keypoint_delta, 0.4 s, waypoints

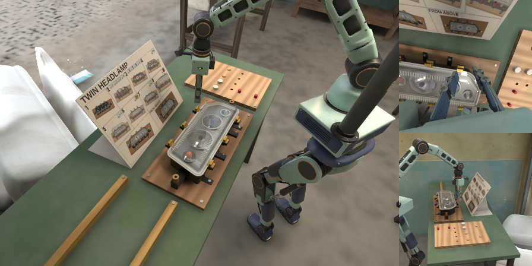R 34 632 784, 0 100 1, 3 -1 100, 43. Base. Camera 765, 5 74 67, 100 -6 0

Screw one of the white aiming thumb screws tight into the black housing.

R557521628531500508471500494
